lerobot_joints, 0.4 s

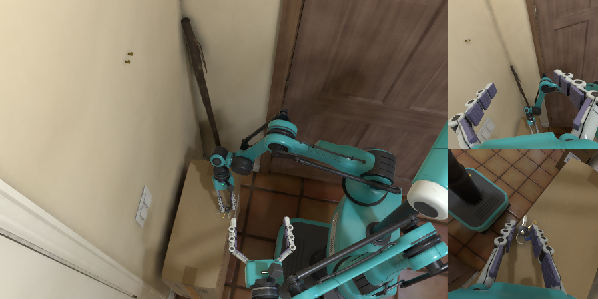R joints 3 78 157 33 105 65, 542 -72 767, -24 54 -81, 90 44 3, 33. L joints 38 -5 84 86 114 85, 403 172 1570, 23 -97 -7, -97 -23 -5, 116. Torso joints 256. Camera 411 464 2655, 10 -39 -92, -98 -20 -2
{"right_j1.pos": 3.1, "right_j2.pos": 77.8, "right_j3.pos": 157.4, "right_j4.pos": 32.8, "right_j5.pos": 105.4, "right_j6.pos": 64.7, "right_grip.pos": 29, "left_j1.pos": 37.9, "left_j2.pos": -5.4, "left_j3.pos": 83.8, "left_j4.pos": 85.6, "left_j5.pos": 114.4, "left_j6.pos": 85.4, "left_grip.pos": 100, "t1.pos": 256.0}

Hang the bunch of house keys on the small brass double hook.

{"right_j1.pos": 3.1, "right_j2.pos": 79.1, "right_j3.pos": 157.6, "right_j4.pos": 32.7, "right_j5.pos": 105.4, "right_j6.pos": 64.7, "right_grip.pos": 29, "left_j1.pos": 37.9, "left_j2.pos": -5.4, "left_j3.pos": 83.8, "left_j4.pos": 85.6, "left_j5.pos": 114.4, "left_j6.pos": 85.4, "left_grip.pos": 100, "t1.pos": 256.1}
